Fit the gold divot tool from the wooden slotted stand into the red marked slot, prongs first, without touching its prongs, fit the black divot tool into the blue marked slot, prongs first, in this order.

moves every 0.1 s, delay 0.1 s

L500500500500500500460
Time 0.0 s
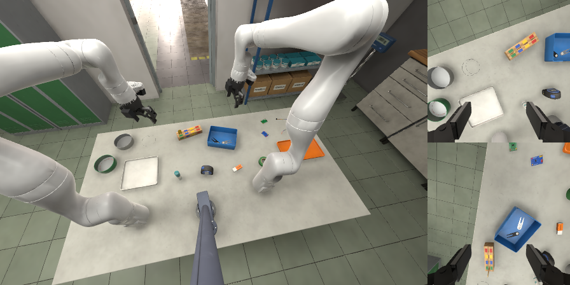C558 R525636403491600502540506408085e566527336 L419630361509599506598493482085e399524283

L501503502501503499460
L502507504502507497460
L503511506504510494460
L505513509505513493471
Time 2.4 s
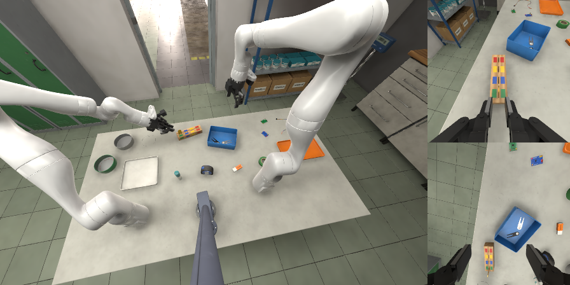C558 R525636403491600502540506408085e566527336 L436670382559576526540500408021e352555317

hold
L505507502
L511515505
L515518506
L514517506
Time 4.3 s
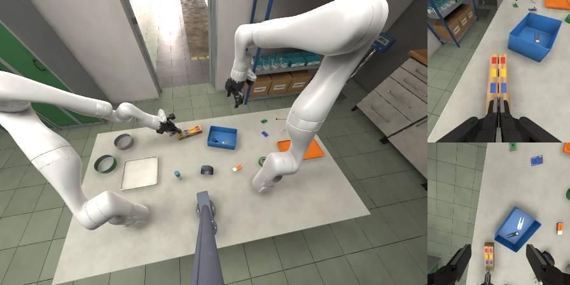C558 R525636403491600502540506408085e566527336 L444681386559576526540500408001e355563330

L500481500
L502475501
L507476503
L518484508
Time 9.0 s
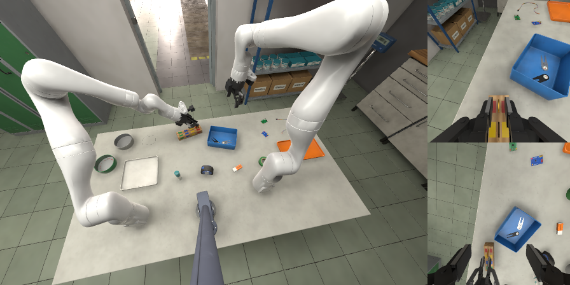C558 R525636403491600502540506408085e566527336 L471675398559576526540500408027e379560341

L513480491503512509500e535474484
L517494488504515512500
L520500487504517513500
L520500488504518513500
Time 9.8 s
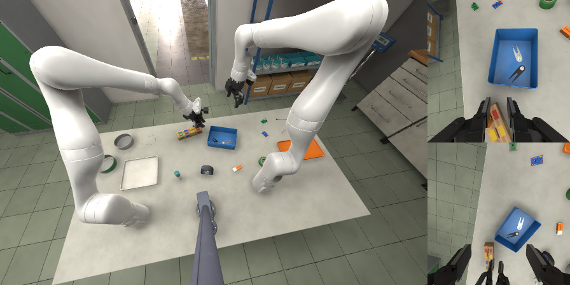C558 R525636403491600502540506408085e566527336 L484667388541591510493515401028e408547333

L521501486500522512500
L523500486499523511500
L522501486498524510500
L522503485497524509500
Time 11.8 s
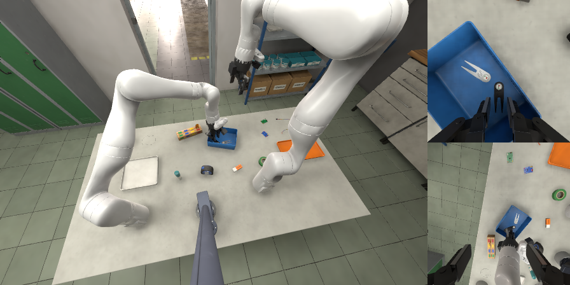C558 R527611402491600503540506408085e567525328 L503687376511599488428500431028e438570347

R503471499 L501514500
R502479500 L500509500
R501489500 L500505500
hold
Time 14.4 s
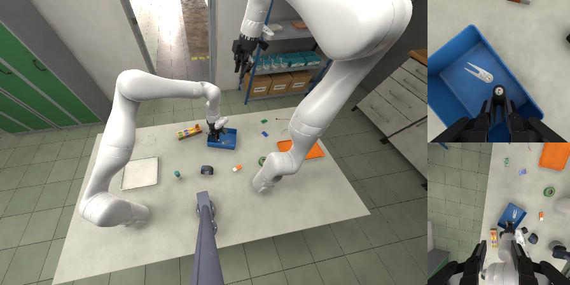C558 R528593401487599503534507406033e567525327 L505684376511599488428500431020e438569346

R488520495500521515500 L497470503
R488521494499522516500 L489470507
R487520494498521517500 L480474511
R487522495496521517500 L473479514
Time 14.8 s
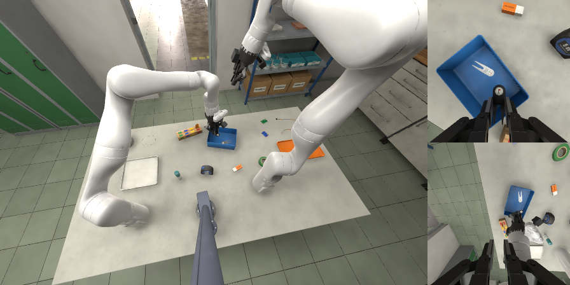C558 R522602399468594508502509400017e568523317 L501671379511599488428500431020e436563343

R488521495495521517500 L471481515
R487521494494520518500 L469483515
R488521494493519518500 L468483516
R488521494492519518500 L468483516
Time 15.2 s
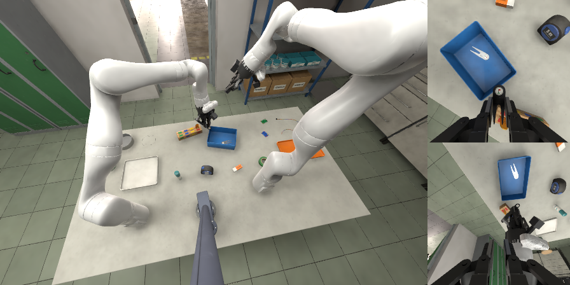C558 R516612396448585513471497404017e569523311 L488663385511599488428500431020e426559343

R487521494492518518500 L468483515
R488521495490518519500 L469484515
R488521495489517519500 L471484516
R489521495489515519500 L474486513
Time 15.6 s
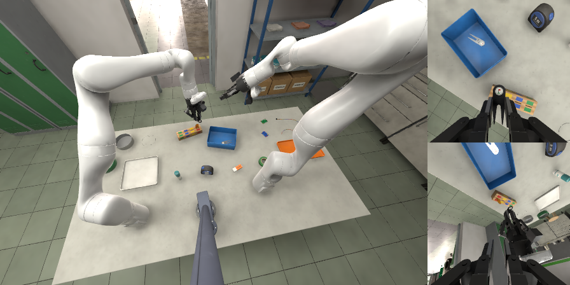C558 R511621394431570518450472418017e569523312 L474655392512599488428500431020e418557342

R488521494488514519500e515504529 L478488511
R489520495487513519500e522507536 L483491508
R488520494487512519500e528511543 L487493507
R489521498486511519500e536518554 L492497504
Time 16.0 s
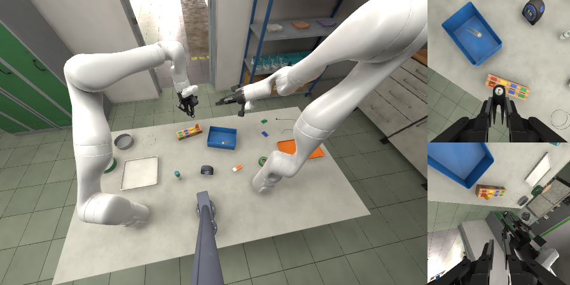C558 R506630392418553522447444436017e575524325 L465650396512599488428500431020e413556342

R489520503485510520500e539527566
R490520508484509520500e538538573
R489521511483508520500
R489522509483507520500
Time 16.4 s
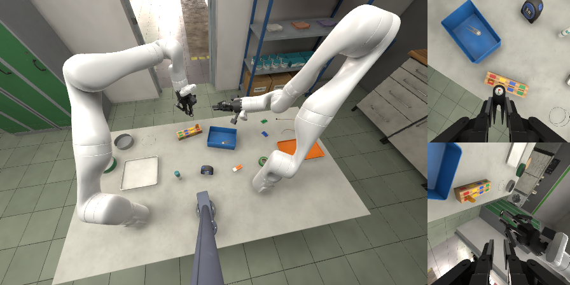C558 R501639394409533524459418460017e590536351 L464650397511599488428500431020e412556342

R489522504483506520500
R488521498483505521500
R486520494483504520500
R478517490486502516500
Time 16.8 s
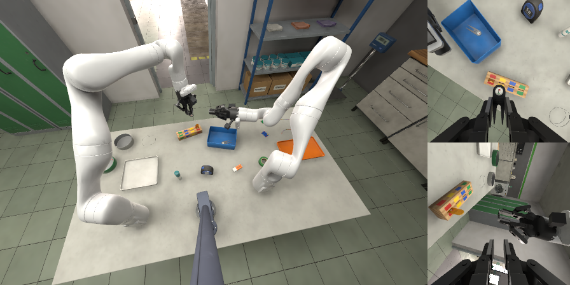C558 R496649395404511526485402487017e602564382 L464650397511599488428500431020e412556342

R468512487490501512500e488563540
R467506488495500507500e478542529
R474502490e475520517
R485500494e483507508
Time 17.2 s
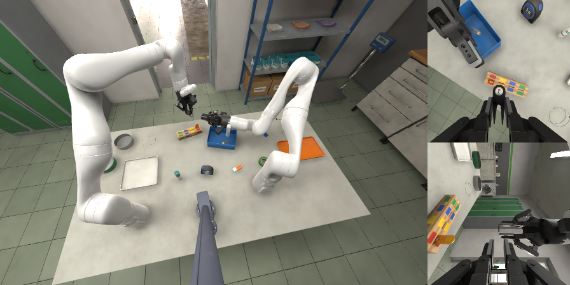C558 R483653390403500526500400500017e599590399 L464650397511599488428500431020e412556343

Re493501502
R500499500
hold
hold
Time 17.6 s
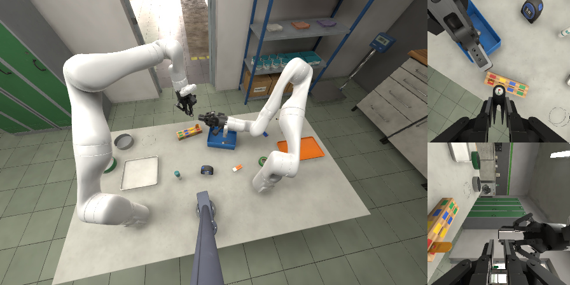C558 R481653389403500526500400500017e594592401 L464650397511599488428500431020e412557343

R500500500
R497500501
R490500502499500499500
R483500504
R481500505
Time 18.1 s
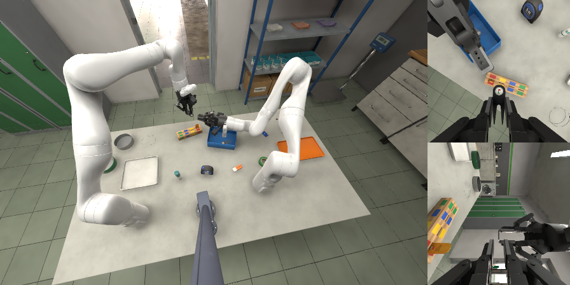C558 R479653389403501526499400500017e592591402 L464650397511599488428500431020e412557343

R483500504e484501504
R485500504e487501503
R488501503e490501502
R494500501
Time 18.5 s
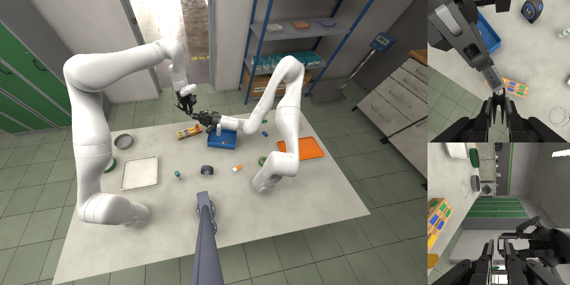C558 R471653391403501526499400500017e584591403 L464650397511599488428500431020e412557343

hold
hold
hold
hold
R500500500499500500483
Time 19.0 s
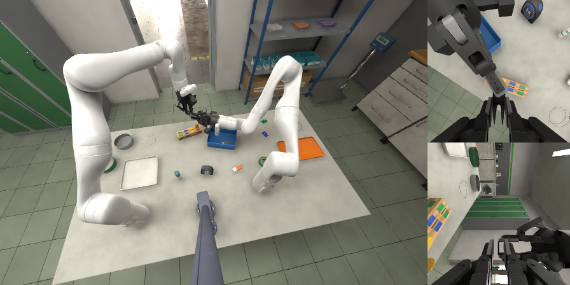C558 R469653391403501526499400501017e583591403 L464650397511599488428500431020e412557343

hold
hold
hold
hold
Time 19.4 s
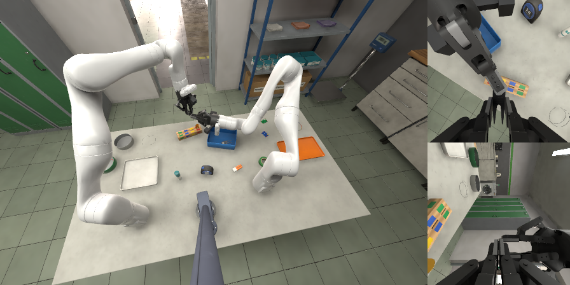C558 R469653391403501526499400501001e583590403 L464650397511599488428500431020e412557343

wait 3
L500499500500500500516
hold
hold
L500500500
hold
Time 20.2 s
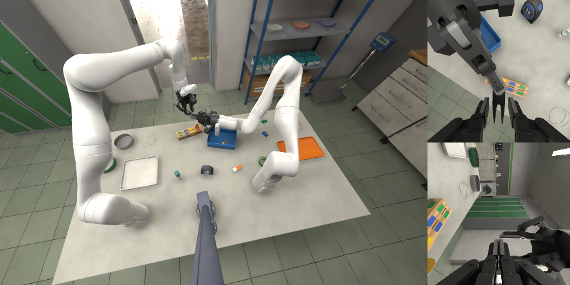C558 R469653391403501526499400501001e583590403 L464650397511599488428500431036e412557343

hold
L500497500
L499489501
R499500500498500499500 L498481502
R497500500492499495500 L496475502
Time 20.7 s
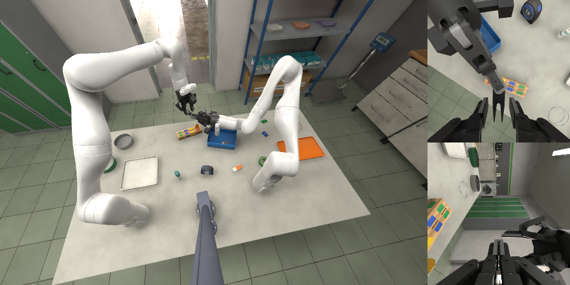C558 R469653391403501526499400502001e583590403 L464648397511599488428500431036e412556342

R494500500487499492500 L493475501
R494501500485499491500 L489480499
R494501499484498490500 L486486497
R494501499485499490500e500460474 L485490495
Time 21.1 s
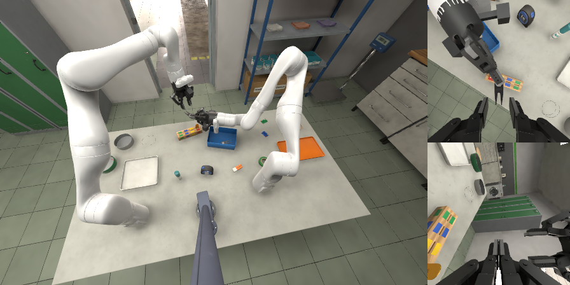C558 R467653391404514523490402518001e581577397 L461637397511599488427500431036e411554340

R494500500485499490500 L484491493
R495500500485500491500 L483495492
R495500500486500491500 L481497493
R495500499487501491500 L482496493
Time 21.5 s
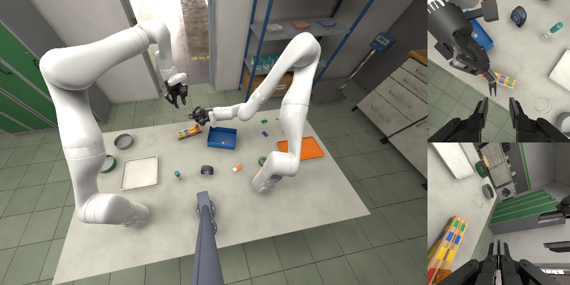C558 R464654391407532517476412540001e581562387 L454634395511599488428500431036e406550336

R495500500488501491500 L483496493
R495500499488501491500e512496494 L485495493
R496500499489501492500e514503499 L486496493
R497501500489501492500e511505502 L488497494
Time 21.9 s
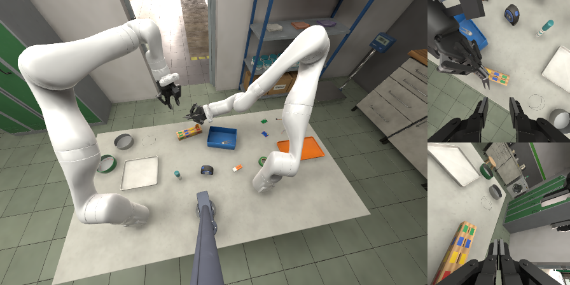C558 R462654391412547510466425557001e584557382 L446632391511599488428500431036e401546332

R496501500490501493500e512511507 L490498495
R496501501490502493500 L490498496
R496501500490502493500 L491497496
R496500500490502492500 L492498497
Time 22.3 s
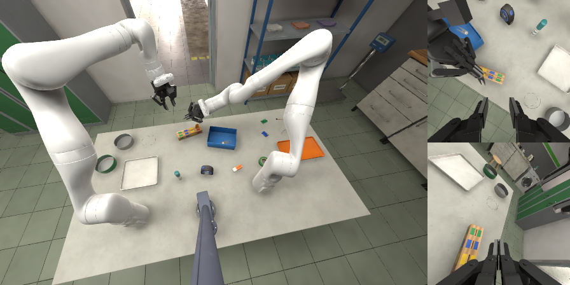C558 R460655391418558504460439568001e589561385 L441631389511599488428500431036e398544328

R495500500490502492500 L493498497
R495500499490502491500 L493499497
R494501498489503491500 L494498497
R494501499487504489500
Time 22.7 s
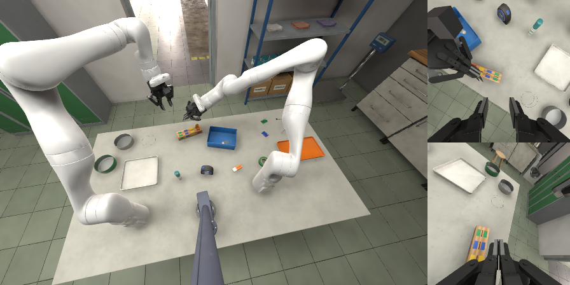C558 R459655391426567498456455578001e590570391 L438630388511599488428500431036e396543326

R493501499485504487500
R493502499484505486500
R492505498484506484500
R492514498486505485500
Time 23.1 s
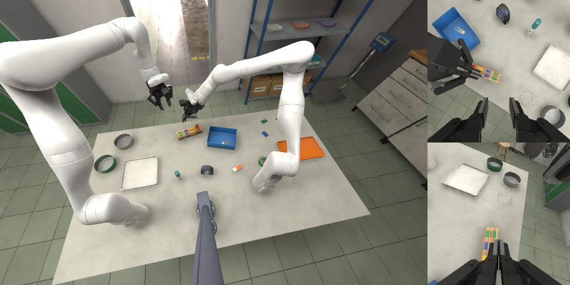C558 R456655391439578486456481588001e581574395 L437630387511599488428500431036e396542326

R495529498492503491500
R499540500
R500534501500501500500
R500522500
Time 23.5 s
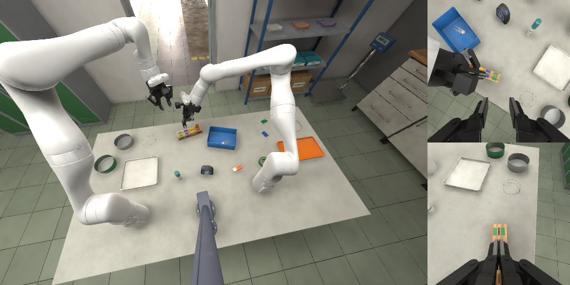C558 R454666390450584478460500592001e570579400 L437630387511599488428500431036e396542326

R500510500
hold
hold
hold
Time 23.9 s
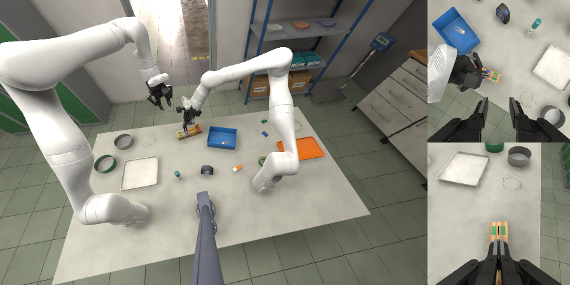C558 R454672390450584478460500592001e569582401 L437630387511599488428500431036e396542326

R500502500
R500504500500499500500
R500506499
R500505500
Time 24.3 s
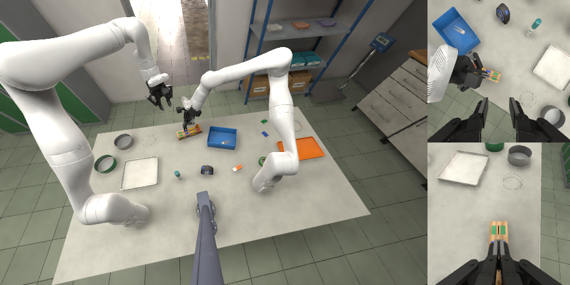C558 R454673390450584478460500591001e569582401 L437630387511599488428500431036e396542326

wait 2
R500500500
hold
R500501500
R500506500
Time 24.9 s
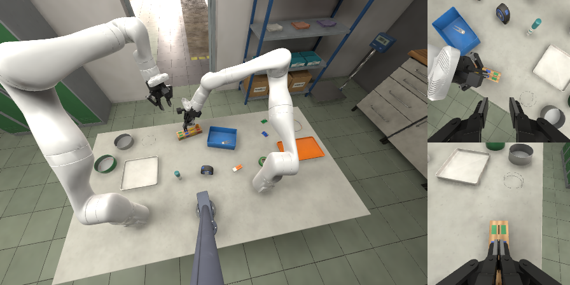C558 R454674390450584478459500591001e569583402 L437630387511599488428500431036e396542326

R500512500
R500513500
R500511500
hold
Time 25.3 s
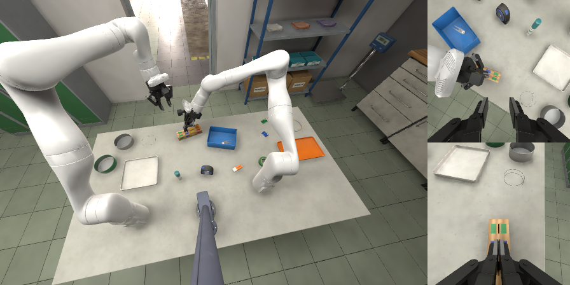C558 R454678390450584478459500591001e568585403 L437630387511599488428500431036e396542326

hold
hold
R500502500500500500513
hold
hold
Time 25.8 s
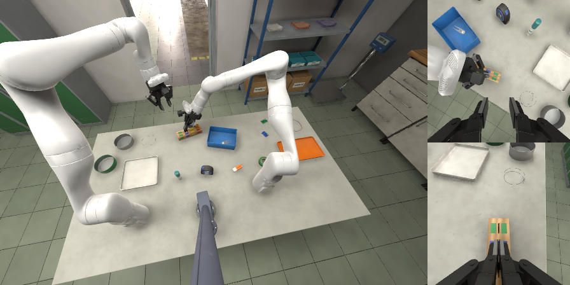C558 R454679390450584478459500591001e568586403 L437630387511599488428500431036e396542326

hold
hold
R500499500
R503494501
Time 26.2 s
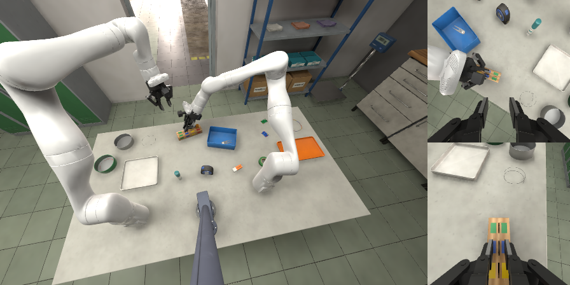C558 R454680390450584478459500591019e568586403 L437630387511599488428500431036e396542326

R508486503
R512479506
R514477506e515487493
R513475506
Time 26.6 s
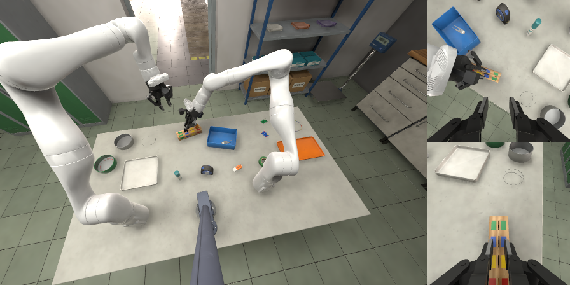C558 R457675391450584478459499591019e572584402 L437630387511599488428500431036e396542326

R513473506
R514471507
R514470506
R513474506
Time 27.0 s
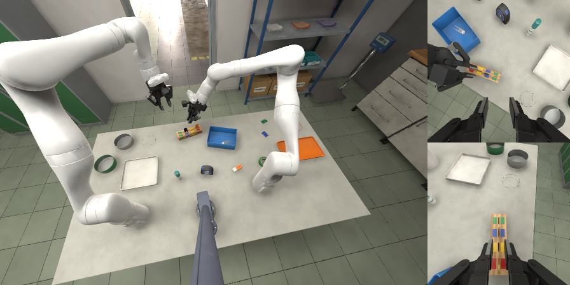C558 R463663394450584478459499591019e579578398 L437630387511599488428500431036e396542326

R510479504
R506487503
R502494502
hold
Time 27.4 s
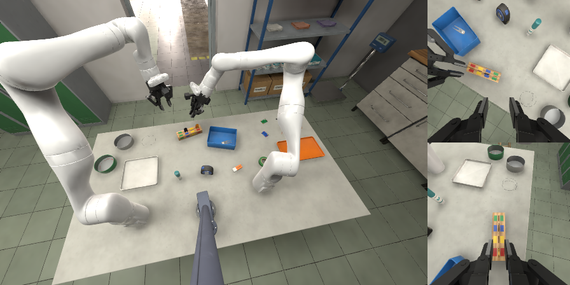C558 R468653396450584478459499591019e584574395 L437630387511599488428500431036e396542326

hold
hold
hold
hold
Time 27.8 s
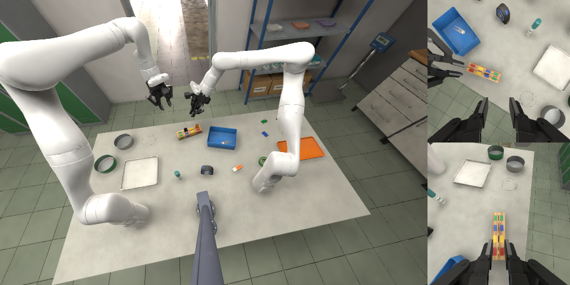C558 R468653396450584478459500591019e584574395 L437630387511599488428500431036e396542326

hold
hold
hold
hold
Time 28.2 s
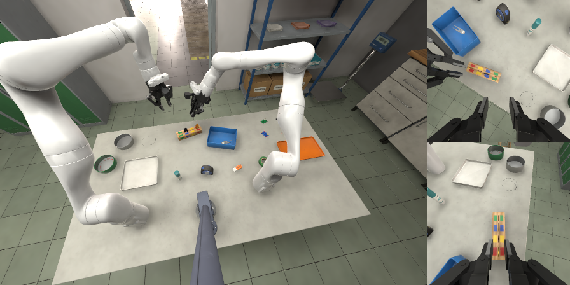C558 R468653396450584478459500591019e584574396 L437630387511599488428500431036e396542326

done
